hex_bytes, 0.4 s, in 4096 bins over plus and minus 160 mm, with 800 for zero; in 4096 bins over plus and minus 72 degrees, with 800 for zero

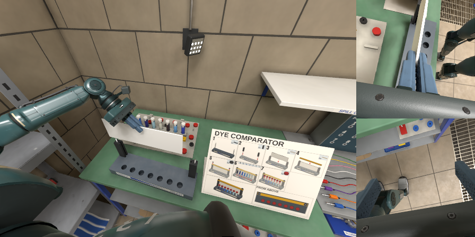R 400 575 -15, 8 94 32, 96 1 -28, 110. L -149 360 367, 67 71 -22, -28 -4 -96, 4. Base. Head 15 40. Camera 1439, 0 64 76, 100 0 0

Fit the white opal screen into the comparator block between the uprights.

80080080080080080000092783E9678027C87FDFEF800800800800800
